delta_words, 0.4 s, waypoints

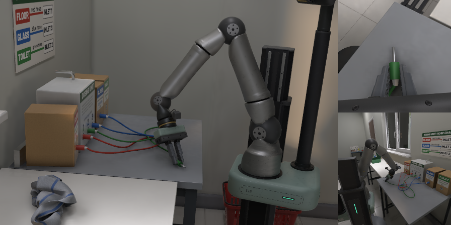R 64 598 1425, 32 82 -48, -83 1 -56, 16. Base. Camera 615, 2 28 96, 100 -6 0

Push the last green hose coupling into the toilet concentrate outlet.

R left 5 up 24 away 9 cw 4 close 16 B500500500
